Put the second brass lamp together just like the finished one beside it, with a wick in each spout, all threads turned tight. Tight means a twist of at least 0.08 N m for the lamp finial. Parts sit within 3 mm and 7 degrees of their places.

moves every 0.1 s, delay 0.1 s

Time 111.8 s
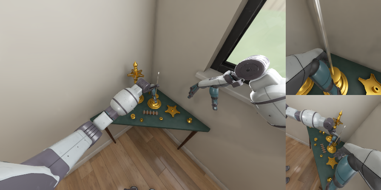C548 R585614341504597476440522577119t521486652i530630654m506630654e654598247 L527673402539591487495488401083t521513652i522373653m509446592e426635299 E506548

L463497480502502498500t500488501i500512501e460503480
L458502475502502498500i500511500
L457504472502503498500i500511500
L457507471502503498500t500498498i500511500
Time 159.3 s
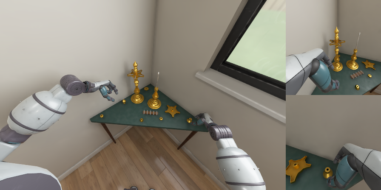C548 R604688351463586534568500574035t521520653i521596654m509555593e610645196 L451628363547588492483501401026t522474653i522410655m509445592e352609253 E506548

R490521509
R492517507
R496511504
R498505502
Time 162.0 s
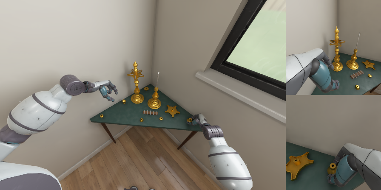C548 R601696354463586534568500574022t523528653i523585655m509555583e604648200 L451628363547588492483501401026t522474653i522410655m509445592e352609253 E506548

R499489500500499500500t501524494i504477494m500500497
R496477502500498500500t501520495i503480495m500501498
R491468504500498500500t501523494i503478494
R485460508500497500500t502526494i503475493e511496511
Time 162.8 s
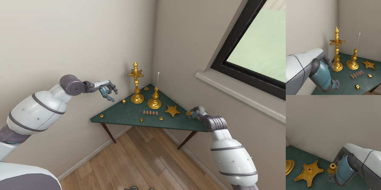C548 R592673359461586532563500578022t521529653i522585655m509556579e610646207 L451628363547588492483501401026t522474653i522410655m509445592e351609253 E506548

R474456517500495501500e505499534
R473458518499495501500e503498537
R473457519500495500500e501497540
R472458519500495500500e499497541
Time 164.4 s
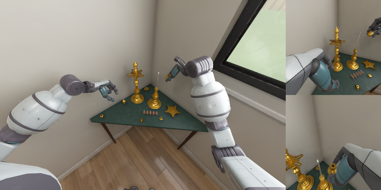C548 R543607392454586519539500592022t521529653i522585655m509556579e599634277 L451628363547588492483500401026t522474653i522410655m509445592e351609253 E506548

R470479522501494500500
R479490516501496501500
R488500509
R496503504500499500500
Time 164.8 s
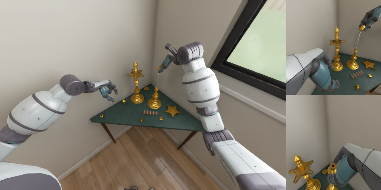C548 R530599401452586516532500595022t522528653i522585655m509556579e591628291 L451628363547588492483500401026t522474653i522410655m509445592e352609253 E506548

hold
hold
hold
hold
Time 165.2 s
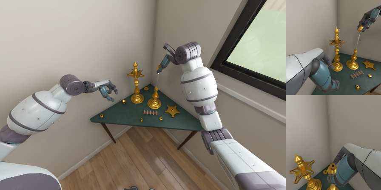C548 R529600402452586515531500595022t522528653i522585655m509556579e590628292 L451628363547588492483501401026t522474653i522410655m509445592e351609253 E506548

hold
R500501500
R499503501
R499504501
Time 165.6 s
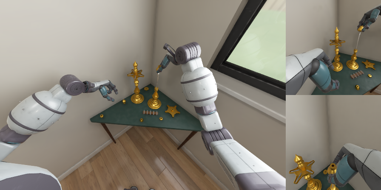C548 R529600402452586515531500595022t522528653i522585655m509556579e590628291 L451628363547588492483501401026t522474653i522410655m509445592e351609253 E506548

R499505500
R500505499
R500506499
R500505500
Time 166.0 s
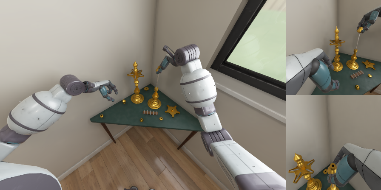C548 R529602402452586515531500595022t522528653i522585655m509556579e590629290 L451628363547588492483501401026t522474653i522410655m509445592e352609253 E506548

R500505500
hold
hold
hold
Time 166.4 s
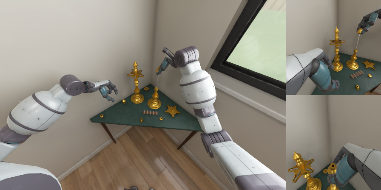C548 R529604402452586515531500595022t522528653i522585655m509556579e590630289 L451628363547588492483501401026t522474653i522410655m509445592e351609253 E506548

R500507500
R500516500
R500528500
R500540500
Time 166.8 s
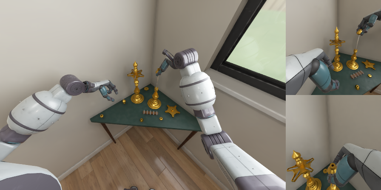C548 R529607403452586516531500595022t523528653i523585655m509556579e590631288 L451628363547588492483501401026t522474653i522410655m509445592e352609253 E506548

R500543501e502515478
R500539500e503512479
R500541499
R500542500
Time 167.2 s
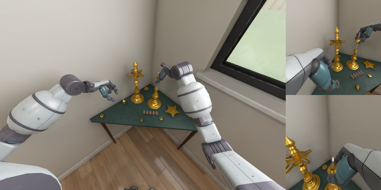C548 R529626402452586515530501595022t523528653i523585655m509556579e590637280 L451628363547588492483501401026t522474653i522410655m509445592e351609253 E506548

R500534501
R500526500
R500518500
R499512500t503520495i503481495
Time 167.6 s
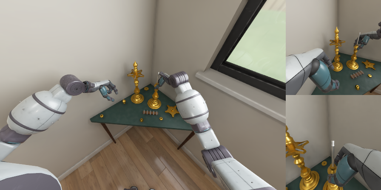C548 R529640402452586515531500595022t523528653i523585655m509556579e590641273 L451628363547588492483501401026t522474653i522410655m509445592e351609253 E506548

R499505500t501507499i501493499
Rt500499500i500501500
hold
Rt500499500
Ri500501500
Rt500497500i500502500
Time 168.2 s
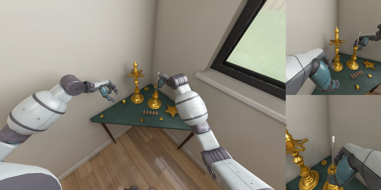C548 R529642402452586515531500595026t523526654i522587655m509556579e589642272 L451629363547588492483500401026t522474653i522410655m509445592e352609253 E506548

Rt499494500i499507500m500499504
Rt499492499i499510499m500500507
Rt499495500i499507500m500500507
Rm500500508
Rt500501500m500499506
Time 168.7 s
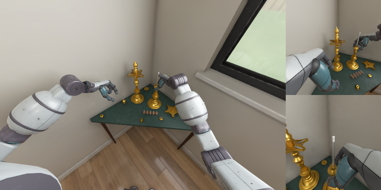C548 R529642402452586515531500595037t522519653i521596654m509556585e589642272 L451628363547588492483501401026t522474653i522410655m509445592e352609253 E506548

Rm500499506
hold
hold
R508500496
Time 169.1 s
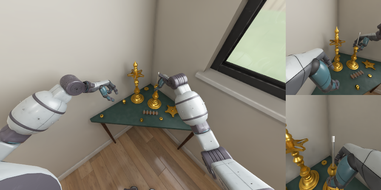C548 R529642402452586515531500595036t522520653i521597655m509554592e589642272 L451628363547588492483501401026t522474653i522410655m509445592e352609253 E506548

R515501491501499500500
R517506485501497501500
R516512482500497501500t499501500i500498500
R514519479500497501500t500505500i501494500
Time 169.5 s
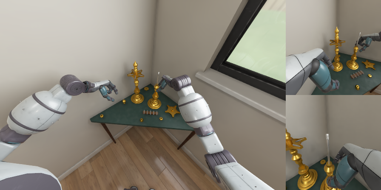C548 R533643399451586515529500596036t522520653i521597655m509554593e594642267 L451628363547588492483501401026t522474653i522410655m509445592e352609253 E506548

R512524476500496501500
R513531471500495502500t500504500i501495500
R513535467500494502500t500503500i500497500
R514538464500493502500i500496500e524501458
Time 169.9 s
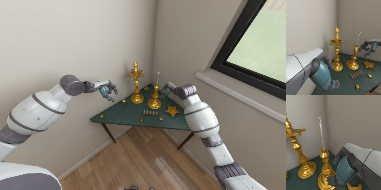C548 R539653388449585512523500597029t522524653i522591655m509554593e601645254 L451628363547588492483501401026t522474653i522410655m509445592e352609253 E506548

R514538463500493502500t500508499i501491499m500500497e525498458
R514537463500493502500t500501500i500500499m499500500
R513537464500493502500i500502500
R510537467500493502500m500500502
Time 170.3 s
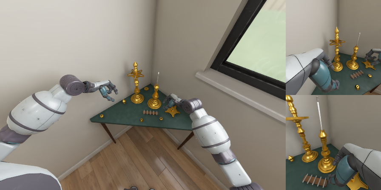C548 R545669372446584507513500599020t522529653i523584654m509554591e611645236 L451628363547588492483501401026t522474653i522410655m509445592e351609253 E506548

R507536471500494502500
R503529480500495501500
R498521489500497501500
R497511497
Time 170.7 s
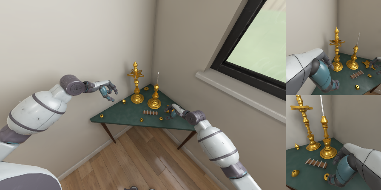C548 R548684360444583503504500600025t522526653i522589655m509554593e617642224 L451628363547588492483501401026t522474653i522410655m509445592e351609253 E506548

hold
R500500500
hold
hold
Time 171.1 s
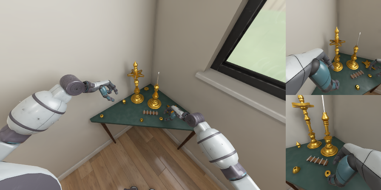C548 R547687359444583502503500600025t522526653i522589655m509554593e617642223 L451628363547588492483501401026t522474653i522410655m509445592e352609253 E506548

hold
hold
R496508501
R491516501
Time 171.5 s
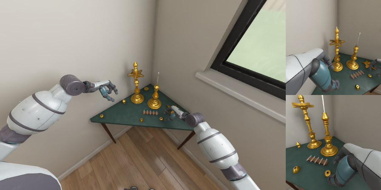C548 R547687359444583502503500600025t522526653i522589655m509554593e617642223 L451628363547588492483501401026t522474653i522410655m509445592e352609253 E506548

R487521501
R486522501
R489518500
R493511500
